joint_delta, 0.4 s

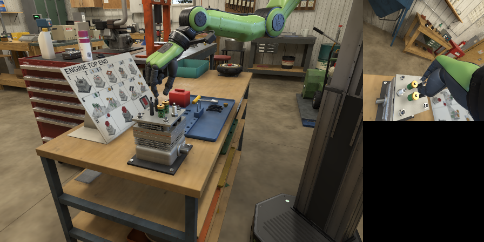R joints 39 -3 60 -58 -13, 704 -118 1044, 7 -9 -99, 98 21 5, 7, tips 15 31 124, 15 63 126, 6 44 74, -10 40 66. Torso joints 923. Base. Camera 917 481 1240, -38 -83 -42, -91 42 -1

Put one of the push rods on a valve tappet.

R490507555456508501t500500500i500500500m499500500r500500500 B500500500
